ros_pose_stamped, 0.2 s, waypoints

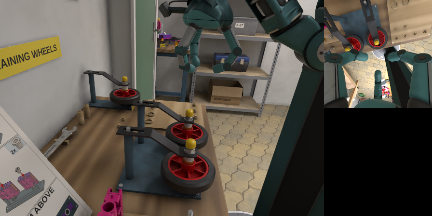R 309 -138 206, 0 0 -100, -98 -20 0, 50, tips 0 -33 138, 29 17 138, -29 17 138. Base. Camera 615 217 329, -46 -78 -43, -87 49 4
pose: {position: {x: 0.3095, y: -0.1380, z: 0.2057}, orientation: {x: 0.774, y: -0.633, z: 0.000, w: 0.000}}
gripper: {position: 0.0502}
thumb: {thumb_x: 0.0000, thumb_y: -0.0335, thumb_z: 0.1376}
index: {index_x: 0.0288, index_y: 0.0166, index_z: 0.1378}
middle: {middle_x: -0.0290, middle_y: 0.0167, middle_z: 0.1381}
base: {forward: 0.0000, left: 0.0000, turn_left: 0.000}

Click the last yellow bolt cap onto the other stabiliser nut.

finished: true
